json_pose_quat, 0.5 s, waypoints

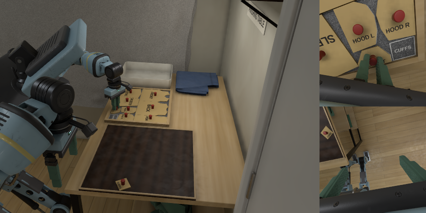R 372 -304 296, 0 0 -100, 0 -100 0, 110. L 342 449 32, 0 0 -100, -52 -86 0, 15. Base. Camera 635 -852 809, -4 86 -50, 100 6 3
{"right": {"position": [0.372, -0.304, 0.296], "rotation": [0.000, -1.000, 0.001, 0.000], "gripper": 0.110}, "left": {"position": [0.342, 0.449, 0.032], "rotation": [0.000, 0.963, -0.269, 0.002], "gripper": 0.015}, "base": [0.000, 0.000, 0.000]}

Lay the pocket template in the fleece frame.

{"right": {"position": [0.371, -0.303, 0.296]}, "left": {"position": [0.342, 0.449, 0.030], "rotation": [0.003, 0.964, -0.267, 0.001], "gripper": 0.035}}
